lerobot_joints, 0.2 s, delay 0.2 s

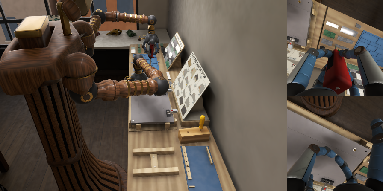R joints -15 74 -90 87 75 -89 41, 442 323 109, -1 -1 -100, 48 88 -2, 5, tips 0 -12 163, 136 0 165, 0 12 164, -137 0 164. L joints 79 101 -97 91 100 -83 -24, 618 641 290, 0 1 -100, -83 56 1, 35, tips 0 30 176, 26 -1 176, -1 -25 176, -29 1 176. Torso joints 401. Base. Camera 181 -1121 1097, 17 80 -57, 98 -21 -1
{"right_j1.pos": -14.9, "right_j2.pos": 74.2, "right_j3.pos": -90.5, "right_j4.pos": 86.6, "right_j5.pos": 74.6, "right_j6.pos": -89.0, "right_j7.pos": 40.6, "right_grip.pos": 2, "right_thumb_x.pos": 0.0, "right_thumb_y.pos": -12.4, "right_thumb_z.pos": 163.1, "right_index_x.pos": 136.1, "right_index_y.pos": -0.1, "right_index_z.pos": 164.9, "right_middle_x.pos": 0.0, "right_middle_y.pos": 12.1, "right_middle_z.pos": 163.7, "right_ring_x.pos": -136.9, "right_ring_y.pos": 0.1, "right_ring_z.pos": 164.5, "left_j1.pos": 79.3, "left_j2.pos": 101.2, "left_j3.pos": -97.0, "left_j4.pos": 91.0, "left_j5.pos": 100.1, "left_j6.pos": -83.1, "left_j7.pos": -23.7, "left_grip.pos": 18, "left_thumb_x.pos": 0.0, "left_thumb_y.pos": 30.3, "left_thumb_z.pos": 176.0, "left_index_x.pos": 25.9, "left_index_y.pos": -0.8, "left_index_z.pos": 175.8, "left_middle_x.pos": -1.5, "left_middle_y.pos": -24.5, "left_middle_z.pos": 176.0, "left_ring_x.pos": -28.8, "left_ring_y.pos": 0.8, "left_ring_z.pos": 176.1, "t1.pos": 401.1, "forward.pos": 0.0, "left.pos": 0.0, "turn_left.pos": 0.0}

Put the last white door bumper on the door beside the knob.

{"right_j1.pos": -28.2, "right_j2.pos": 75.8, "right_j3.pos": -87.9, "right_j4.pos": 70.3, "right_j5.pos": 75.8, "right_j6.pos": -87.0, "right_j7.pos": 36.1, "right_grip.pos": 0, "right_thumb_x.pos": 0.0, "right_thumb_y.pos": -10.2, "right_thumb_z.pos": 161.3, "right_index_x.pos": 136.2, "right_index_y.pos": -0.2, "right_index_z.pos": 164.8, "right_middle_x.pos": 0.0, "right_middle_y.pos": 8.9, "right_middle_z.pos": 161.7, "right_ring_x.pos": -136.6, "right_ring_y.pos": 0.1, "right_ring_z.pos": 164.6, "left_j1.pos": 79.3, "left_j2.pos": 101.2, "left_j3.pos": -97.0, "left_j4.pos": 91.1, "left_j5.pos": 100.1, "left_j6.pos": -83.1, "left_j7.pos": -23.7, "left_grip.pos": 11, "left_thumb_x.pos": -1.0, "left_thumb_y.pos": 8.2, "left_thumb_z.pos": 163.8, "left_index_x.pos": -7.0, "left_index_y.pos": 0.4, "left_index_z.pos": 153.8, "left_middle_x.pos": -1.5, "left_middle_y.pos": 5.4, "left_middle_z.pos": 157.0, "left_ring_x.pos": 4.2, "left_ring_y.pos": 0.8, "left_ring_z.pos": 155.2, "t1.pos": 402.0, "forward.pos": 0.0, "left.pos": 0.0, "turn_left.pos": 0.0}
